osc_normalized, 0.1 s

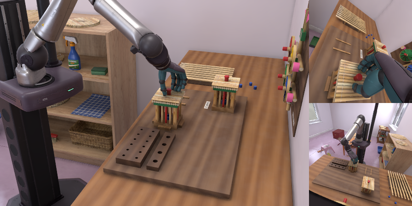R 520 278 161, 1 4 -100, -2 100 4, 40, tips 15 19 124, 21 73 125, 4 73 125, -12 71 122, -27 75 109. Base. Camera 1224 -633 684, -58 68 -45, 76 65 0

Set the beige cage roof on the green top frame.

[-0.001, 0.000, 0.006, 0.000, 0.000, 0.000, 0.04, 0.000, -0.030, 0.001, 0.000, 0.033, 0.000, -0.001, 0.038, 0.001, 0.000, 0.034, 0.000, -0.001, 0.031, 0.002, 0.000, 0.000, 0.000]
